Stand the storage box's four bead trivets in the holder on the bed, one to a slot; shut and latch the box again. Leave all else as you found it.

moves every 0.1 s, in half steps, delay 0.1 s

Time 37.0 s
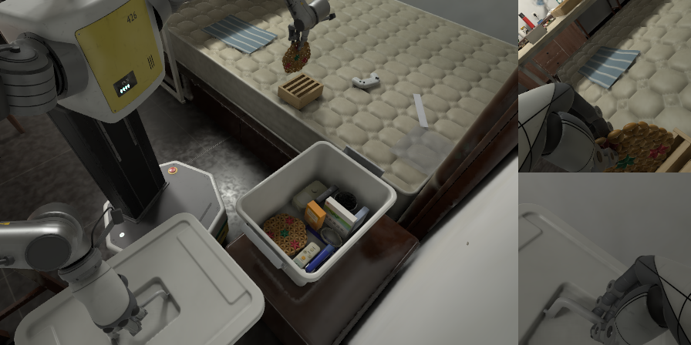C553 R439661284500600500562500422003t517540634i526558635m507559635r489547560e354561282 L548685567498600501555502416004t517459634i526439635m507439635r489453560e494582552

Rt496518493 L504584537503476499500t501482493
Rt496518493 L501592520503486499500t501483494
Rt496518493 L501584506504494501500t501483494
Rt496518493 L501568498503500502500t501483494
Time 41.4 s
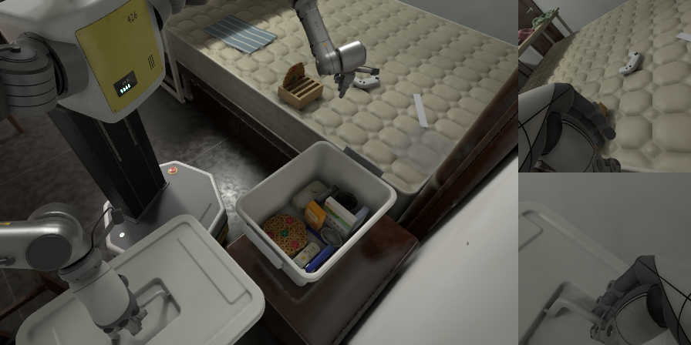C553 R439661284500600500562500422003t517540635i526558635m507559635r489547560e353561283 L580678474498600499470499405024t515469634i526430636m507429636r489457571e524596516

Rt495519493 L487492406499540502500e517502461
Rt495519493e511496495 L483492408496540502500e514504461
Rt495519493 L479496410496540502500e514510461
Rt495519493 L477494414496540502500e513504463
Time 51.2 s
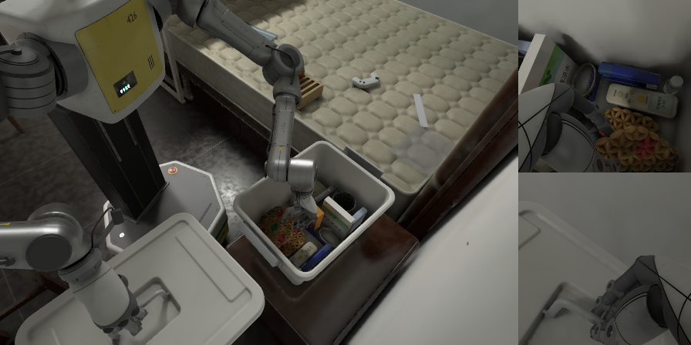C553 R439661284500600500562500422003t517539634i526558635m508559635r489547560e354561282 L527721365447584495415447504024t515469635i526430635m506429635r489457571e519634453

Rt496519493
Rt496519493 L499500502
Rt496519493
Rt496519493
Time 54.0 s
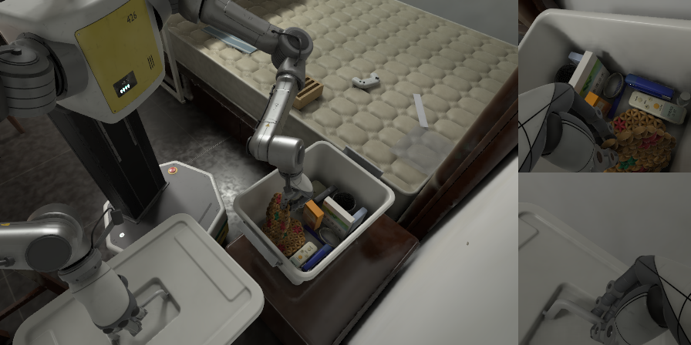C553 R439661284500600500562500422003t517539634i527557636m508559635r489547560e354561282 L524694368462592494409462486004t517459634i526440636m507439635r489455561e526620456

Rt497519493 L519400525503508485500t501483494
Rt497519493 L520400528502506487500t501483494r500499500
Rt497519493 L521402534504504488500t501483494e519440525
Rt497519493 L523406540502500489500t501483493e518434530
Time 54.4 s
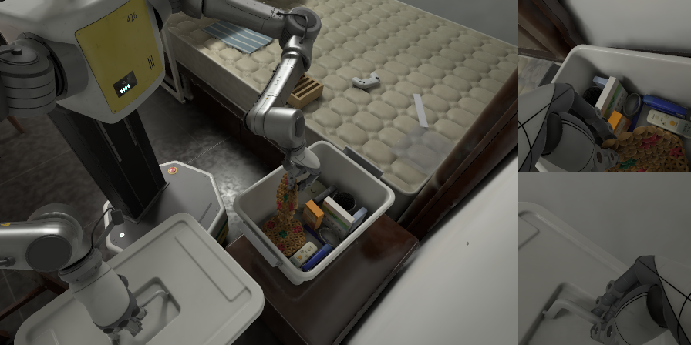C553 R439661284500600500562500422003t517539634i527557636m508559635r489547560e354561282 L528674373472596496405472489004t517459634i526440636m507439635r489453560e531608461

Rt497519493 L528412548503496492500t501483493
Rt497519493 L532418556502490494500t501483494
Rt497519493 L535422563502486494500t501483494
Rt497519493 L536428568503484495500t501483494
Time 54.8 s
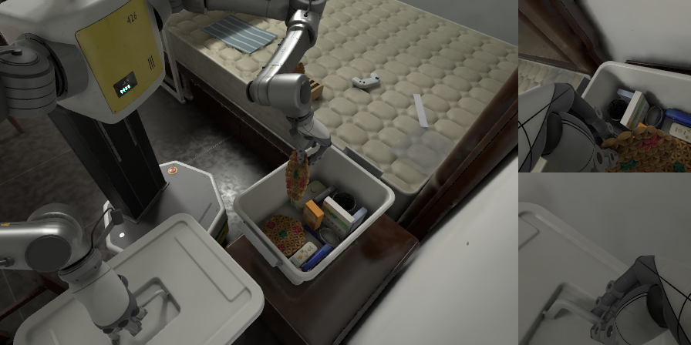C553 R439661284500600500562500422003t517539634i527557636m508559635r489547560e354561283 L535657384478597496404478483004t517459634i526440636m507439635r489453560e533597471

Rt497519493 L532438563502484497500t501483494
Rt497519493 L519462540t501483494
Rt497519493 Lt501483494
Rt497519493 Lt501483494
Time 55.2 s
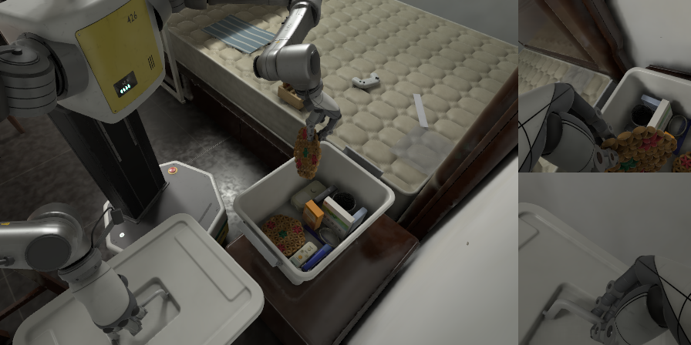C553 R439661284500600500562500422003t517539634i527557636m508559635r489547560e353561283 L539649392480598495405479477004t517459634i526440636m507439635r489453560e534592478

Rt497519493 Lt501483494
Rt498519493 L508500513501496498500t501483494
Rt498519493 L531502546502484497500t501483494
Rt498519493 L553504578503474495500t501483494e496492551
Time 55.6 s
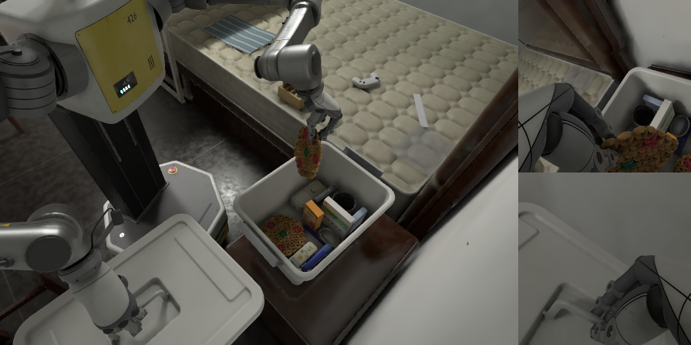C553 R439661284500600500562500422003t517539634i527557636m508559635r489547560e354561283 L542649395481598495406481472004t517459634i526440636m507439635r489453560e534592480

Rt498519493 L562506594505470493500t501483494
Rt498519493 L560506597506468492500t501483494
Rt498519493 L554508598506468492500t501483494
Rt498519493 L551508598505468493500t501483494
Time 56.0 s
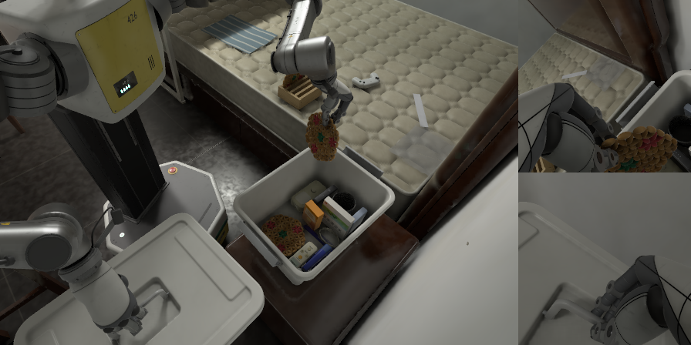C553 R439661284500600500562500422003t517539634i527557636m508559635r489547560e354561283 L555651414487599495414486451004t517459634i526440636m507439635r489453560e532591493

Rt498519493 L546510602506468495500t501483494e487496554
Rt498519493 L542510604506466495500t501483494e485492553
Rt498519493 L538512607506466495500t501483494e484496552
Rt498519493 L534514606505466493500t501483494e483496554
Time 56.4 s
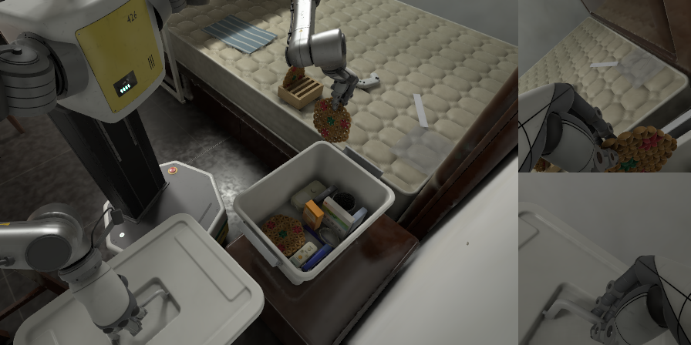C553 R439661284500600500562500422003t517539634i527557636m508559635r489547560e354561282 L564654435492600496427491432004t517459634i526440636m507439635r489453560e529590506

Rt498519493e506504499 L528514607503466495500t501483494
Rt498519493 L522516610505466496500t500483494
Rt498519493 L519514610505466496500t500483494
Rt498519493 L513520611505466496500t500483494
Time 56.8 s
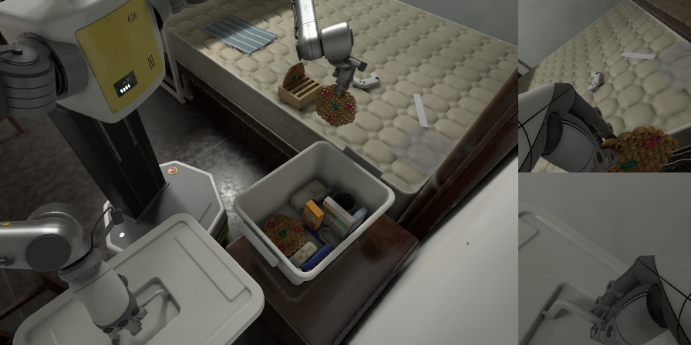C553 R439661284500600500562500422003t517539634i527557636m508559635r489547560e354561282 L569657457496600497446495416004t517459634i526440636m507439635r489453560e524588518

Rt498519493 L509518611503466495500t500483494
Rt498519493 L503518612504468498500t500483494
Rt498519493 L499518611504468498500t500483494
Rt498519493 L494520610504468498500t500483494
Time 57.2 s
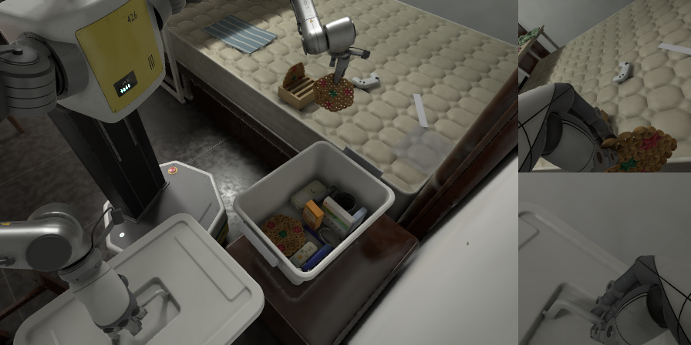C553 R439661284500600500562500422003t517539634i527557636m508559635r489547560e354561282 L571661480498600499467498406004t517459634i526440636m507439635r489453560e517588529

Rt498519493i496489495 L488522609502466497500t500483494
Rt498519493 L483522610501468498500t500483494
Rt498519493i497489495 L478522609501468498500t500483494
Rt498519493m499493496 L475522607503470499500t500483494e467484538
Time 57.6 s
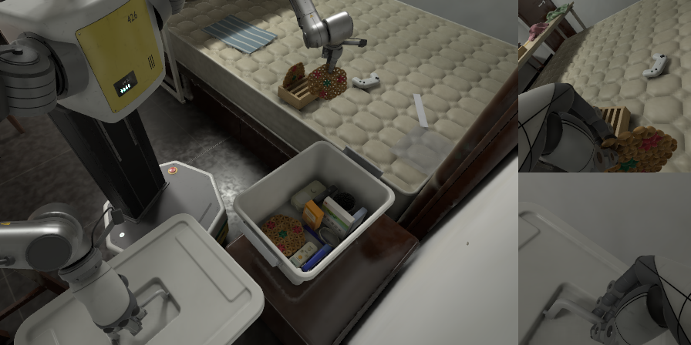C553 R439661284500600500562500422003t517539634i525558635m507559635r489547560e354561282 L568666502500600499489499401004t517459634i526440636m507439635r489453560e509586539

Rt498519493e506502499 L472522604502470501500t500483494e467482533
Rt498519493 L469524605500470500500t500483494e465484534
Rt498519493 L466524605500470500500t500483494e462488534
Rt498519493 L465520604501470498500t500483494e465484529
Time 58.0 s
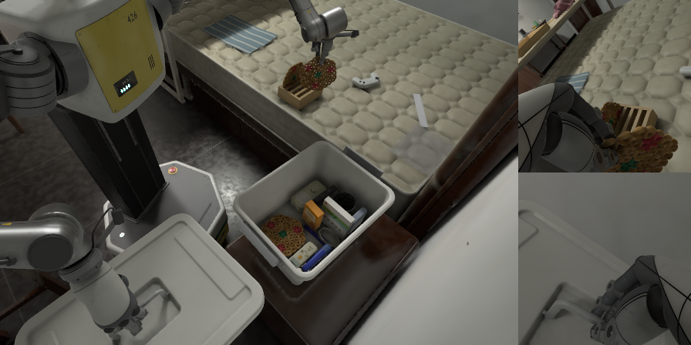C553 R439661284500600500562500422003t517539634i526557635m507559635r489547560e354561282 L562671524500600500511500401004t517459634i526440636m507439635r489453560e501582546

Rt498519493 L463524603500470500500t500483494e467486526
Rt498519493 L465524604502470501500t500483494e470488523
Rt498519494 L465522604502470501500t500483494
Rt498519494 L469520591501474498500t500483494
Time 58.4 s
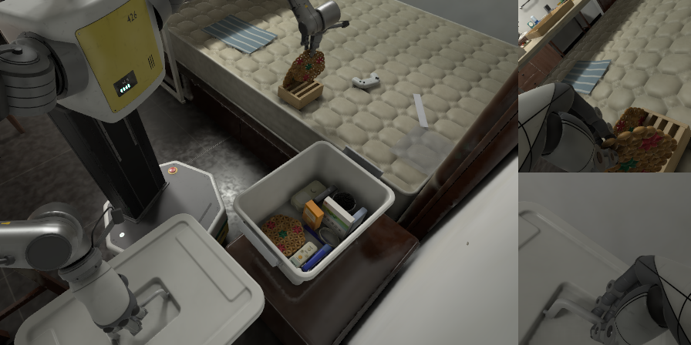C553 R439661284500600500562500422003t517539634i526557635m507559634r489547560e354561282 L555677545499600500532500405004t517459634i526440636m507439635r489453560e495580551

Rt498519493 L480510554t500483494
Rt498519493 L490502518500496500500t500483494
Rt498519493 Lt500483494
Rt498519493m499493497 Lt500483494
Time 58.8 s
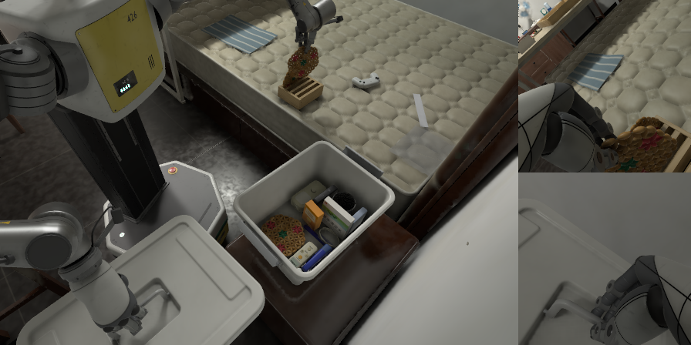C553 R439661284500600500562500422003t517539635i526557635m507559634r489547560e354561282 L553678552500600500538500407004t517459634i526440636m507439635r489453560e493579553

Rt498519493 Lt500483494
Rt498519493 Lt500483494
Rt498519493 Lt500483494
Rt498519493 Lt500483494
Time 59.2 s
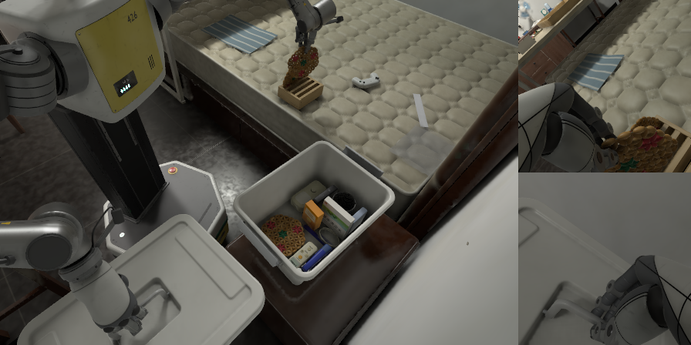C553 R439661284500600500562500422003t517539635i526557635m507560635r489547560e354561282 L553678552500600500538500407004t517459634i526440636m507439635r489453560e493579553

Rt498519493 Lt500483494
Rt498519493 Lt500483494
Rt498519493 Lt500483494
Rt498519493 Lt500484494
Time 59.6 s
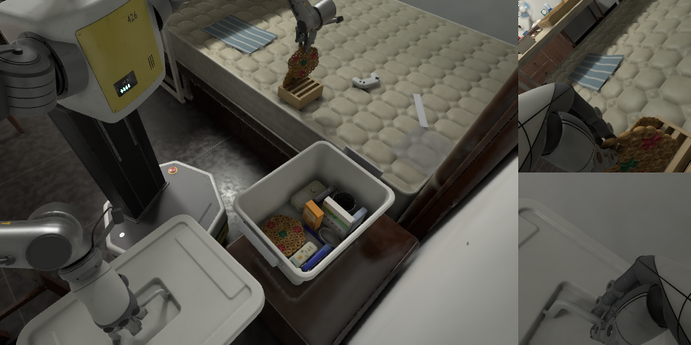C553 R439661284500600500562500422003t517539635i526557635m507559635r489547560e354561282 L553678552500600500538500407004t517459634i526440636m507439635r489453560e493579553

Rt498519493 L498508513502490501500t500484494
Rt498519493 L500520532503478502500t500483494
Rt498519493 L502530543503472502500t500483494i499508497
Rt498519493 L501532547503470502500t500483494
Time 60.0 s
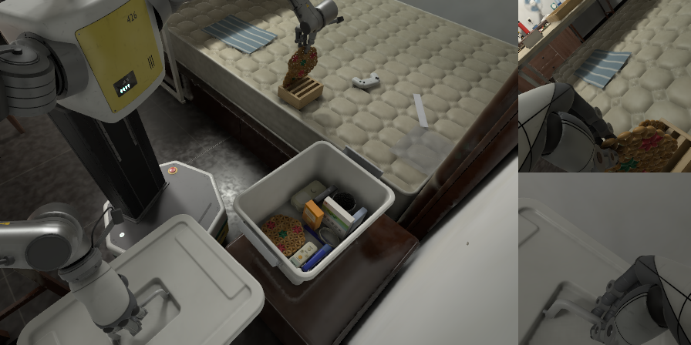C553 R439661284500600500562500422003t517539635i526557635m507559635r489547560e354561282 L553682557499600501549502413004t517459634i526440636m507439635r489453560e495583551

Rt498519493 L501536547504468501500t500484494
Rt499519493 L503540548506470502500t500484494
Rt499519493 L501554537504476501500t500483494
Rt499519493 L501572523502486501500t500483494
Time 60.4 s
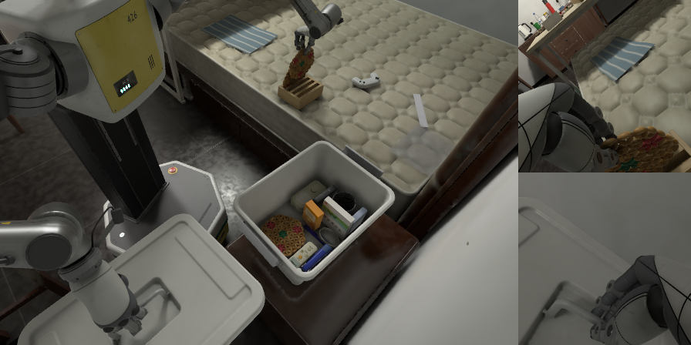C553 R439661284500600500562500422003t517539635i526557635m507559635r489547560e354561282 L554691566496600503566505425004t517459634i527440636m507439635r489453560e500592548

Rt499519493 L499580509502494501500t500483494m499507497
Rt499519493 L502574501504498501500t500484494
Rt499519493 L499560497504500501500t500484494e519548472
Rt499519493 L499544497t500484494
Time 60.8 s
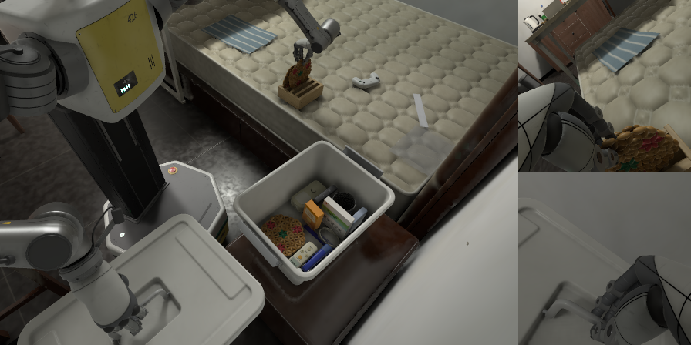C553 R439661284500600500562500422003t517539635i526557635m507559635r489547560e354561282 L554707567495600505568507427004t517459634i527440636m507439635r489453560e504604543

Rt499519493 L497530501t500484494
Rt499519493 L496522502498500496500t500485495i498507497m499506498
Rt499519493 L496516502t500493498i499503499m500503499
Rt499519493 L496508502t500501500i501500500m501500500
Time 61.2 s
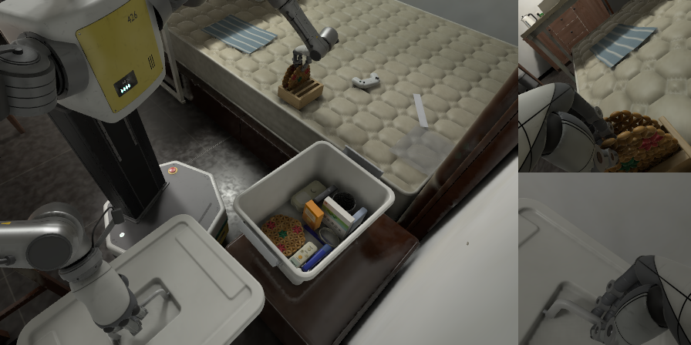C553 R439661284500600500562500422003t517539635i526557635m507559635r489547560e354561282 L554712568496600504568506427004t517459634i526440636m506439635r489453560e505608541

Rt499519493 L497504501i500499500m500499500
Rt499519493 L500500500t500501500
Rt499519493 L497492505497500498500i499499500m500498500
Rt499519493 L492484509495500494500t500501500i500498500m500497500
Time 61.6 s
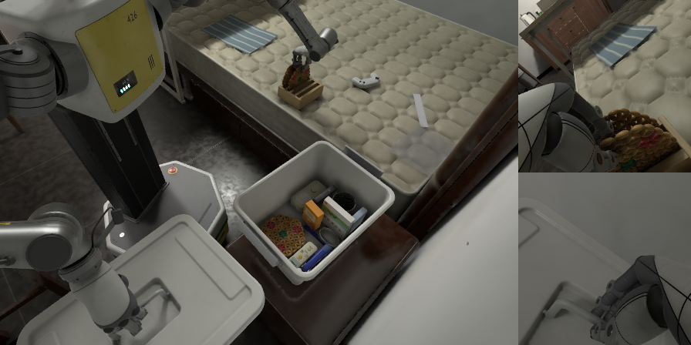C553 R439661284500600500562500422003t517539635i526557635m507559635r489547560e354561282 L554712568497600503568505427008t517461635i526438636m507438635r489453560e504607542

Rt499519493 L485480514490500490500t499504500i500496500m500494500
Rt499519493 L481478516486500488500t500500499i501500500m500496501
Rt499519493 L483462515490500490500t500503499i500498500m500491501
Rt499519493 L487440508t499505500i499494500m500486502r500502505
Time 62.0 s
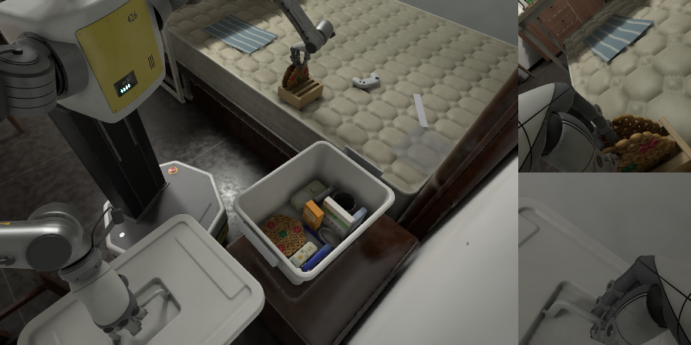C553 R439661284500600500562500422003t517539635i526557635m507559635r489547560e354561282 L552707570504600497568495427012t516463634i527436636m507435635r489453560e499599548

Rt499519493 L502420487501502503500t499506500m500491500r500503507
Rt499520493 L511406464507502507500m500498500r500503507
Rt499520493 L523412438509508508500m500502500r500501506
Rt499520493 L532432418507516507500
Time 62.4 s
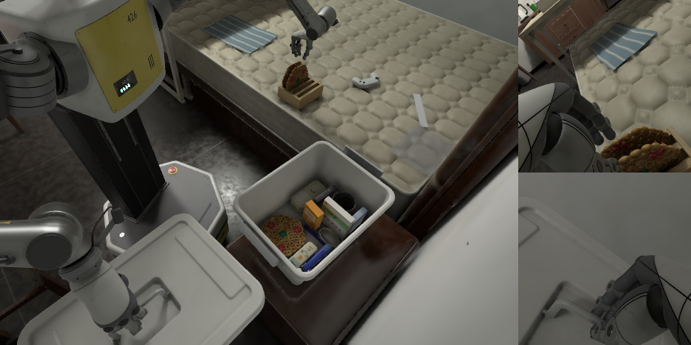C553 R439661284500600500562500422003t517539635i526557635m507560635r489547560e354561282 L554690564501600500566499425024t515469634i526430636m506428635r489457568e498589550

Rt499519493 L528460434504516505500r500500503
Rt499519493 L513484467
Rt499520493
Rt499520493 L498500499
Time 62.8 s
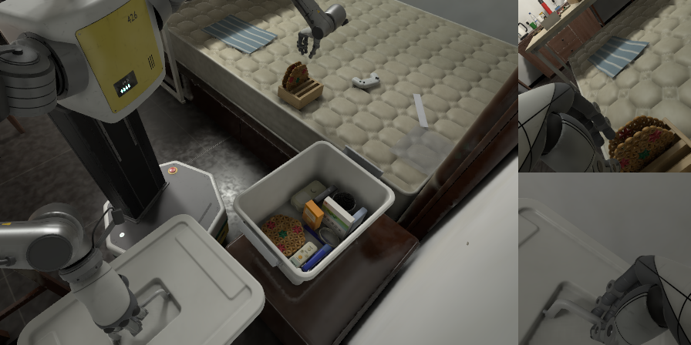C553 R439661284500600500562500422003t517539635i526557635m507560635r489547560e354561282 L557685556499600502561502421024t515469634i526430636m506429635r489457571e500589548

Rt499520493
Rt499520493
Rt499520493
Rt499520493 L498500499
Rt499520493
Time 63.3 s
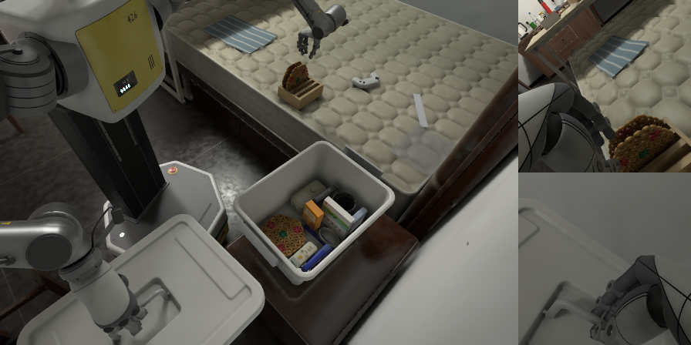C553 R439661284500600500562500422003t517539635i526557635m507560635r489547560e354561282 L557686555498600502561502421024t515469634i526430636m506429635r489457571e500589548

Rt499520493
Rt499520493
Rt499520493
Rt499520493 L504496488498504499500
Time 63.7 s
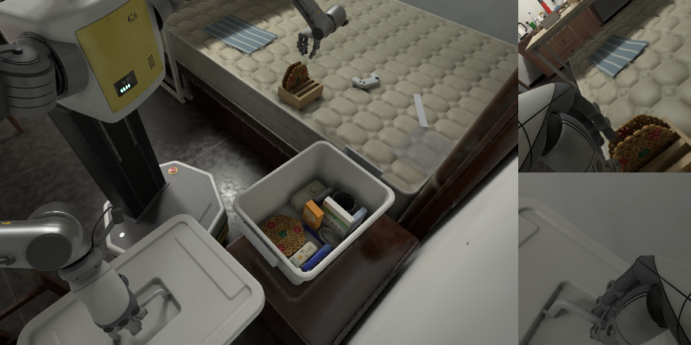C553 R439661284500600500562500422003t517539635i526557635m507560635r489547560e354561282 L557686555499600502561502421024t515469634i526430636m506429635r489457571e500589548

Rt499520493 L522492450498516499500e519500486
Rt499520493 L539488415500526500500
Rt499520493 L547486396500530500500
Rt499520493 L545486395500532500500
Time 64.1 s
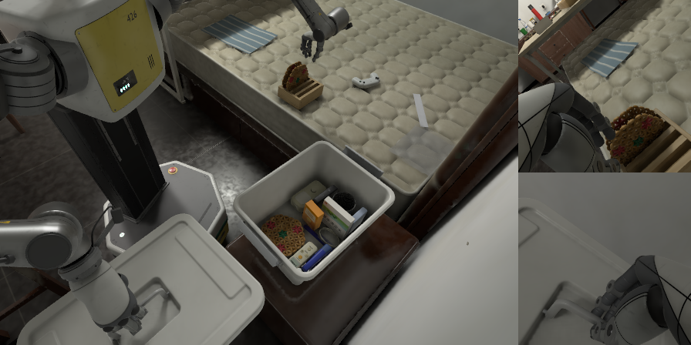C553 R439661284500600500562500422003t517539635i526557635m507560635r489547560e354561282 L563684543499600501550502414024t515469634i526430636m506429635r489457571e505590543

Rt499520493 L547486396498532499500
Rt499520493 L545486395498532499500
Rt499520493 L545486395498532499500
Rt499520493 L541488395498532499500e540514450
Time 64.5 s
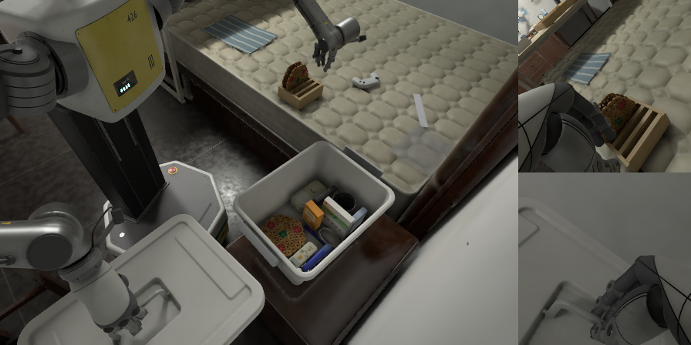C553 R439661284500600500562500422003t517539635i526557635m507560635r489547560e354561282 L572682522499600501530501404024t515469634i526430636m506429635r489457571e512594535

Rt499520493 L537488394498534499500e538512448
Rt499520493 L531488392498536499500e536510447
Rt499520493 L525488393498538499500
Rt499520493 L518490393497540501500
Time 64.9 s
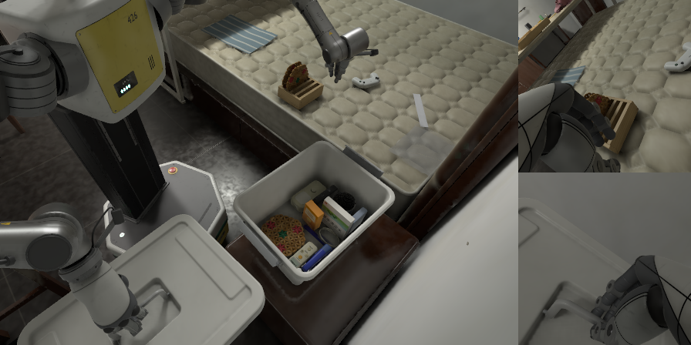C553 R439661284500600500562500422003t517539635i526557635m507560635r489547560e354561282 L580680500499600500505501400024t515469634i526430636m506429635r489457571e519596525

Rt499520493 L512492399497540501500
Rt499520493 L505492401497540501500
Rt499520493 L500492405497538501500
Rt499520493 L495492405497538501500
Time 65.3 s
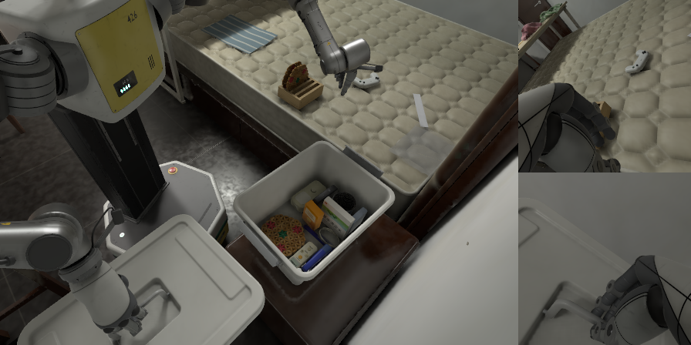C553 R439661284500600500562500422003t517539635i526557635m507560635r489547560e354561282 L582678478498600500477499403024t515469634i526430636m506429635r489457571e523598517

Rt499520493 L490492408497540501500e518498464
Rt499520493 L485494412497540501500
Rt499520493 L481492414497540501500
Rt499520493 L477494416496538502500
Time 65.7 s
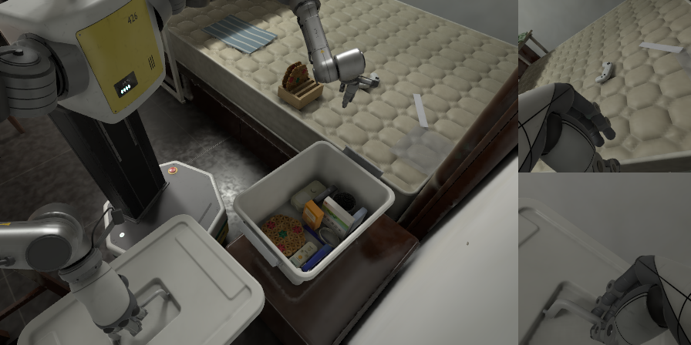C553 R439661284500600500562500422003t517539635i526557635m507560635r489547560e353561283 L580677459497600499450498413024t515469634i526430636m506429635r489457571e527598510

Rt499520493 L475496417496538502500
Rt499520493 L472496420496538502500
Rt499520493 L468496422498540503500e511502466
Rt499520493 L466496423498540503500e510498468
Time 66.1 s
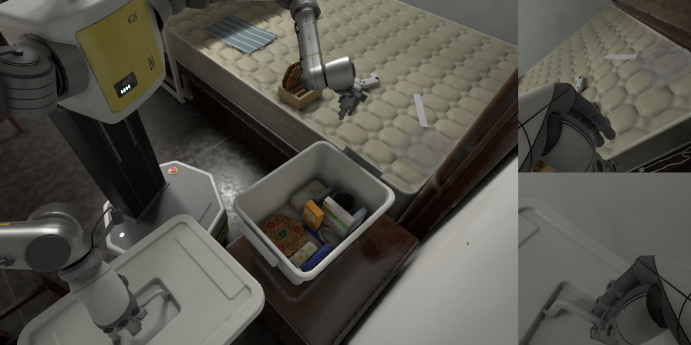C553 R439661284500600500562500422003t517539635i526557635m507560635r489547560e353561283 L575676442495600499429496430024t515469634i526430636m506429635r489457571e528599504

Rt499520493 L466496423496540502500e510498468
Rt499520493 L465498425496538502500
Rt499520493 L465496425496538502500
Rt499520493 L463496423496538502500
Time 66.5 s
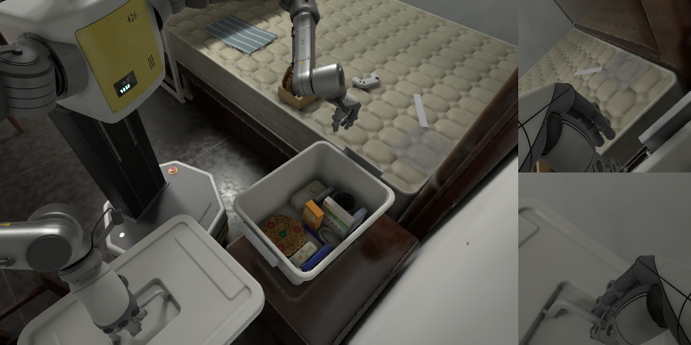C553 R439661284500600500562500422003t517539635i526557635m507560635r489547560e354561283 L568676426493600499412494453024t515469634i526430636m506429635r489457571e530599498

Rt499520493 L465498425498540503500
Rt499520493 L466500426498540503500e508502460
Rt499520493 L466504426498540503500e508502457
Rt499520493 L466506426499538504500e506506456
